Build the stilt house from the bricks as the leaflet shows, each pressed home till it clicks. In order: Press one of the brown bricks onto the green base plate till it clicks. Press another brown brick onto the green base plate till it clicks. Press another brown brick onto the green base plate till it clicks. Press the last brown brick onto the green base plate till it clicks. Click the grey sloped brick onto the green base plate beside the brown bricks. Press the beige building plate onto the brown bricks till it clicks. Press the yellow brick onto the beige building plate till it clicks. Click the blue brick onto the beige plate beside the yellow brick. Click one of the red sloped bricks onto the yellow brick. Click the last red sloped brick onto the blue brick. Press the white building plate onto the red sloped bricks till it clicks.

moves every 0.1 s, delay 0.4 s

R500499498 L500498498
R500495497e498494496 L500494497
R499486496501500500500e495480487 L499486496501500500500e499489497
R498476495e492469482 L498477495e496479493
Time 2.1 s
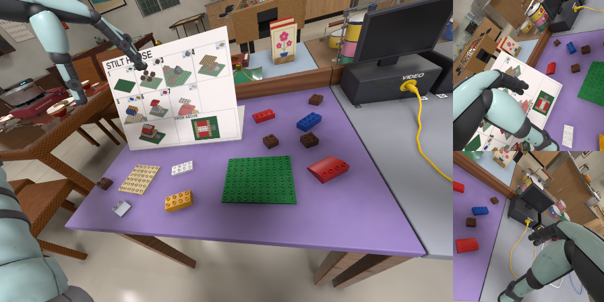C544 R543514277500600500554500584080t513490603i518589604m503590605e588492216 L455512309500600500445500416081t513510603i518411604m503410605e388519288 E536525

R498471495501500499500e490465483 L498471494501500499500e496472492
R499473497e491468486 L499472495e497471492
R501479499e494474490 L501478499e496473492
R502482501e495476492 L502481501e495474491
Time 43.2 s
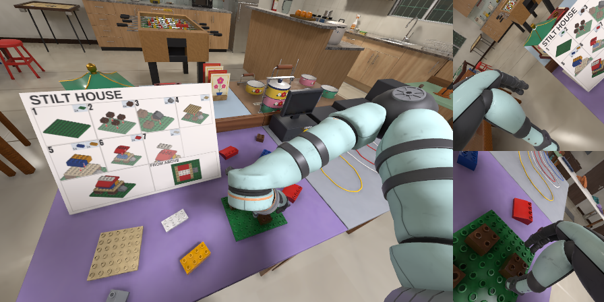C544 R538602305500600501593500537056t513505604i517574606m504573605e581528311 L399521258500600500534500406081t513510603i518411604m503410605e380521182 E479529

R506499546501484500500
R507499545501484500500
R507499545501484500500
R507499545501483500500
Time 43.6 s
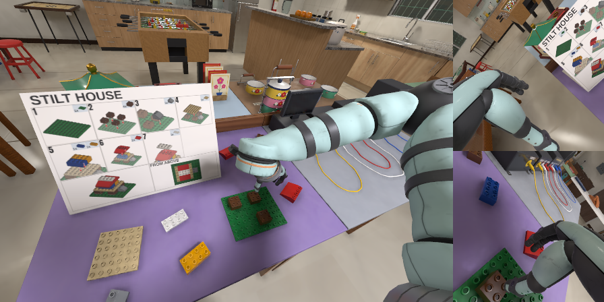C544 R541599325500600500584500554058t513504604i517574606m504574605e587524306 L399521258500600500534500406081t513510603i518411604m503410605e380521181 E479529

R506500545501483500500
R506499545501483500500
R506499545501483501500
R506499546501484501500
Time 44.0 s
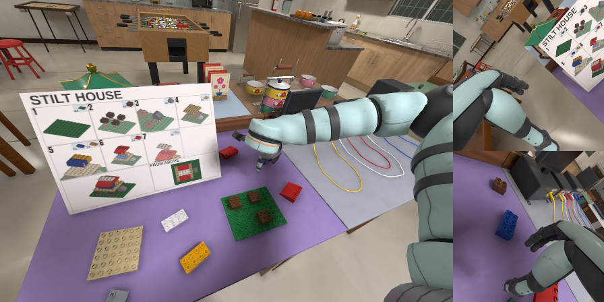C544 R543599348500600500567500575058t513504604i517574606m504574605e591525305 L399521258500600500534500406081t513510603i518411604m503410605e380521181 E479529

R507500546501485500500
R506500547501486500500
R506501547501487500500
R505502540501489500500
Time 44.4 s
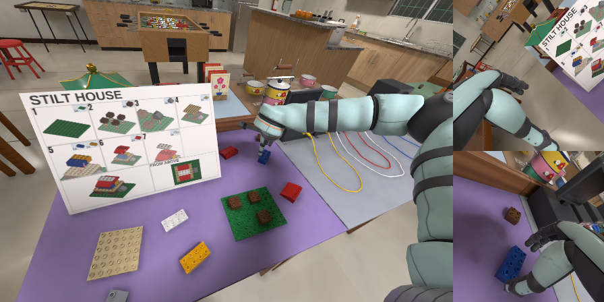C544 R545599365500600500549500587058t513504604i517574606m504574605e592528305 L399521258500600500534500406081t513510603i518411604m503410605e380521181 E479529

R504504531501492501500
R503505521501495501500
R502506512501497500500
R501503505
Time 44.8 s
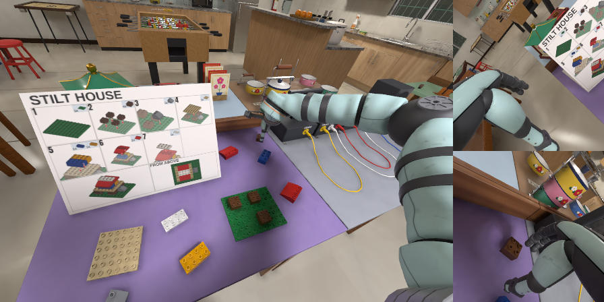C544 R548600385501600499532501595058t513504604i517574606m504574605e588533308 L399521258500600500534500406081t513510603i518411604m503410605e380521181 E479529

hold
R500499499
hold
hold
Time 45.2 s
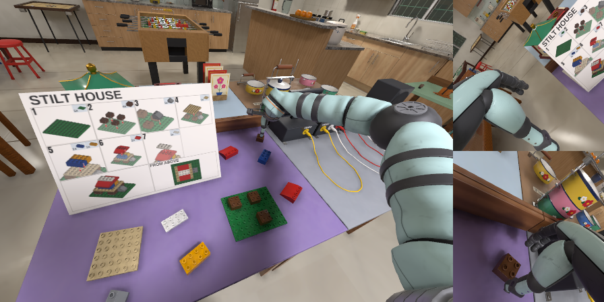C544 R549602392500600500527500596058t513504604i517574606m504574605e585536310 L399521257500600500534500406081t513510603i518411604m503410605e380521181 E479529

hold
R500507498t500506500i500496500m500495500
R500516498t500512500i500490500m500489500
R500517498t500513500i500489500m500488500
R500514498500501500500t500512500i500489500m500488500
R500508498t500510500i500488500m500488500
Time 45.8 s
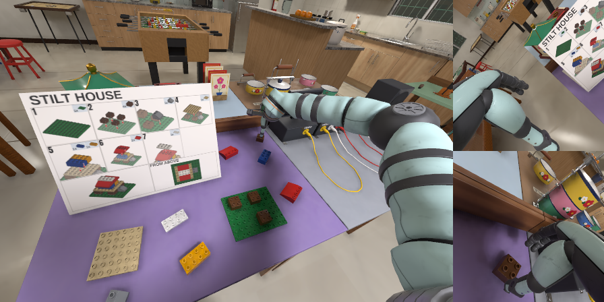C544 R549603392500600500527500596056t513505604i517573606m504573605e585537311 L399521257500600500534500406081t513510603i518411604m503410605e380521181 E479529

R500503499t500509500i500494500m500495500
R500500499t500499500i500498500m500499500
Rt501508498i500494498m500498499
Rt501517495i500488496m500494497
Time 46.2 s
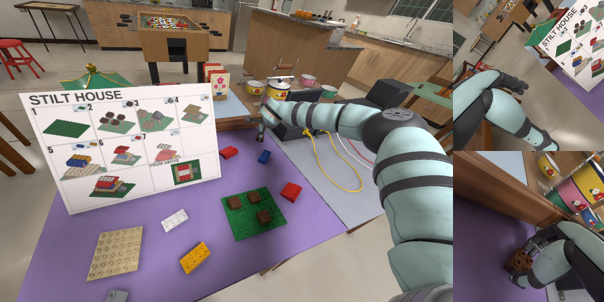C544 R549610391500600500528500596029t513518605i517560606m504559605e584540311 L399521257500600500534500406081t513510603i518411604m503410605e380521181 E479529

Rt502524492i500484495m500492497
R500497498
R500488497500502501500t502524492i499484495m500491497
R500477494500505501500
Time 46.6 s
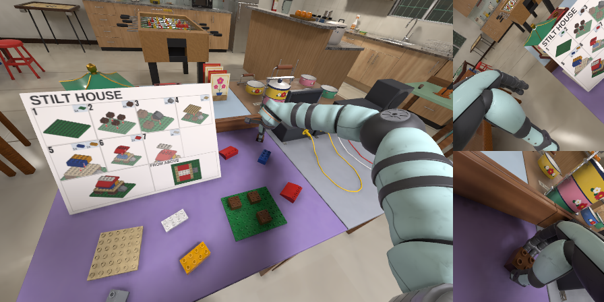C544 R549610392500600500528500596027t513519604i517558605m504559605e584540312 L399521258500600500534500406081t513510603i518411604m503410605e380521181 E479529

R500473482500511500500
R498476469500518500500
R497483463500522500500
R496490461499524499500
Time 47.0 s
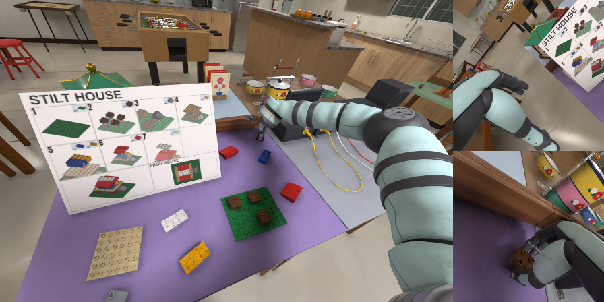C544 R548606390499600500531500595026t513519604i517558605m503558605e585538310 L399521257500600500534500406081t513510603i518411604m503410605e380521181 E479529

R497495462499525499500
R497497462499526500500
R497498463499527500500
R497499464499527499500
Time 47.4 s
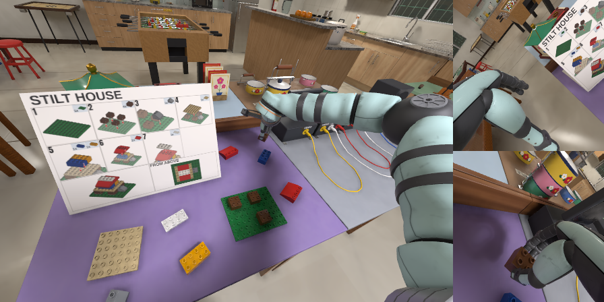C544 R547599376499600501558500581026t513519604i517558605m503558605e587530309 L399521257500600500534500406081t513510603i518411604m503410605e380521181 E479529

R496499465499527499500
R495499465499528500500
R495499465499529500500
R495499466499529500500
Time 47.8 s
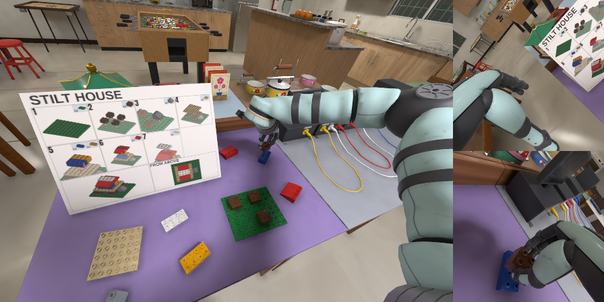C544 R546598360500600501585500553026t513519604i517558605m503558605e584527309 L399521257500600500534500406081t513510603i518411604m503410605e380521181 E479529

R495499467499528500500
R494499467499528500500
R493499466499528500500
R492500466499529500500
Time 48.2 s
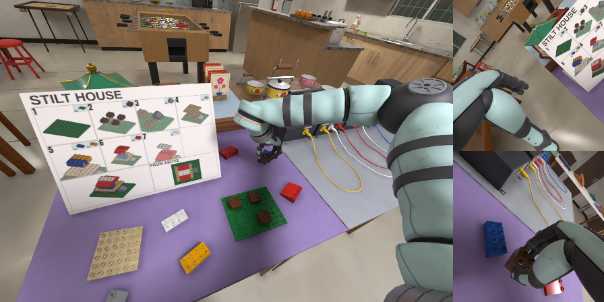C544 R543598346500600501599500513026t513519604i517558605m503558605e580526310 L399521258500600500534500406081t513510603i518411604m503410605e380521181 E479529

R491499466499529500500
R491499466499528500500
R489499466499527500500
R487500466499527500500
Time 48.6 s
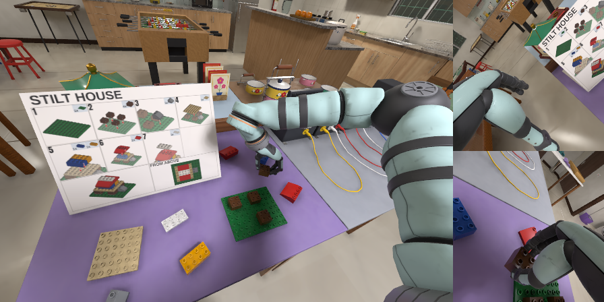C544 R540598331500600501596501471026t513519604i517558605m503558605e580529311 L399521258500600500534500406081t513510603i518411604m503410605e380521181 E479529

R484500467499527500500
R482500466499526500500
R481502465499524500500
R481504466499523501500
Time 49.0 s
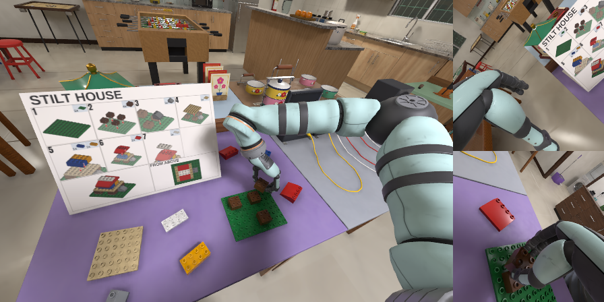C544 R535598317500600501576500435026t513519604i517558605m503558605e582536311 L399521258500600500534500406081t513510603i518411604m503410605e380521181 E479529

R483507471499519501500
R487509477499514501500
R492510485499509501500
R496509492499506501500
